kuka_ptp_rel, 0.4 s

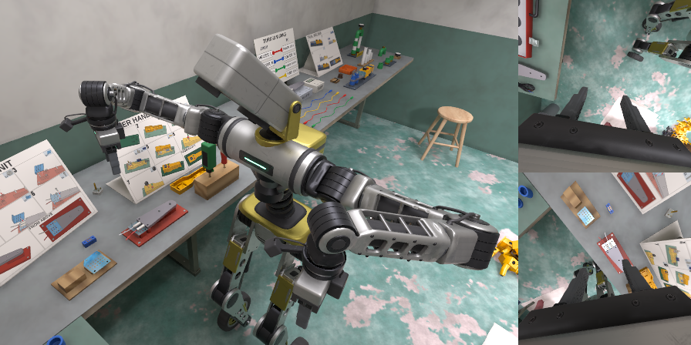R joints 106 74 -75 115 -72 115 64, 340 -330 318, 0 0 -100, -31 -95 0, 62. L joints 142 72 -117 115 -67 105 -39, 341 330 318, 0 0 -100, -99 -16 1, 60. Torso joints 434. Base. Camera 697 458 883, -64 -49 -59, -64 77 6

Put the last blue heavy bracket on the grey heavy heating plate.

R: PTP_REL {A1 -0.01, A2 0.13, A3 0.03, A4 -0.04, A5 -0.04, A6 0.08, A7 -0.18}
L: PTP_REL {A1 -0.03, A2 0.01, A3 -0.01, A4 -0.04, A5 -0.03, A6 -0.01, A7 -0.05}
SET_base({forward 0.4, left 0.0, turn_left -10.31})
